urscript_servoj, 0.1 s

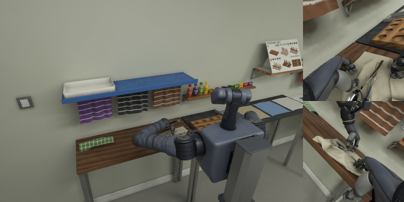R joints 69 45 -110 127 -8 -63 97, 468 -72 845, 34 16 -93, 87 31 38, 88, tips 15 -4 124, 21 98 126, 4 98 126, -13 99 121, -28 98 106. L joints 69 35 -86 92 56 -38 49, 598 30 866, -3 -33 -94, -91 39 -11, 18, tips 15 -31 124, 24 -64 126, 6 -64 125, -10 -40 66, -22 -39 59. Torso joints 682. Base. Camera -568 616 1816, 84 -29 -45, -32 -95 -1
servoj([1.2055, 0.7813, -1.9174, 2.2104, -0.1319, -1.0947, 1.6885]) # right
rq_move(22) # right
set_thumb([0.015, -0.004, 0.124]) # right
set_index([0.021, 0.098, 0.126]) # right
set_middle([0.004, 0.098, 0.126]) # right
set_ring([-0.013, 0.099, 0.121]) # right
set_little([-0.028, 0.098, 0.106]) # right
servoj([1.2045, 0.6036, -1.5048, 1.5980, 0.9753, -0.6650, 0.8480]) # left
rq_move(206) # left
set_thumb([0.015, -0.031, 0.124]) # left
set_index([0.024, -0.064, 0.126]) # left
set_middle([0.006, -0.064, 0.125]) # left
set_ring([-0.010, -0.040, 0.066]) # left
set_little([-0.022, -0.039, 0.059]) # left
set_torso([0.682])
set_base([0.000, 0.000, 0.0000])

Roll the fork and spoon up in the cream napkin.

servoj([1.2080, 0.7748, -1.9176, 2.2026, -0.1189, -1.0935, 1.6829]) # right
rq_move(23) # right
set_ring([-0.013, 0.098, 0.122]) # right
servoj([1.1996, 0.6001, -1.5068, 1.5913, 0.9739, -0.6605, 0.8462]) # left
rq_move(196) # left
set_thumb([0.014, -0.027, 0.125]) # left
set_ring([-0.011, -0.040, 0.066]) # left
set_little([-0.021, -0.039, 0.059]) # left
set_base([0.000, 0.000, 0.0005])
